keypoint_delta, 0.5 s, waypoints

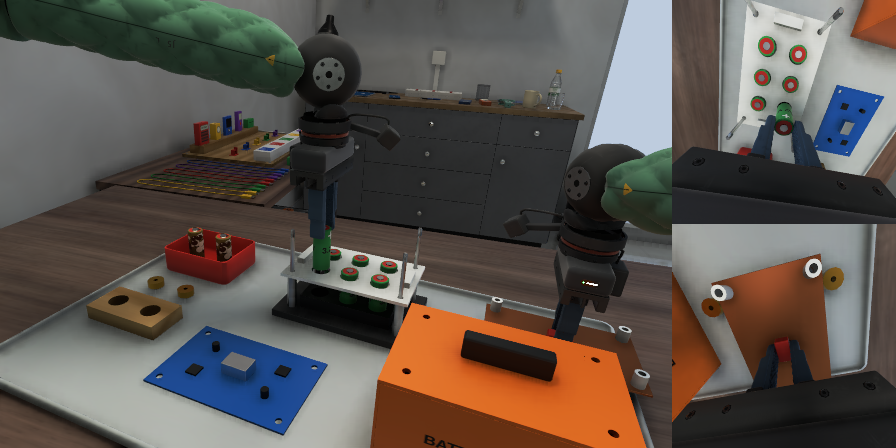R 314 335 469, 0 100 0, 37 0 93, 18. L -7 238 572, 2 100 1, -37 2 -93, 25. Camera 389, 2 38 92, 100 -5 0

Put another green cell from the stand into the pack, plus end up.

R500499500503500507498500493 L500514500504499508497499491
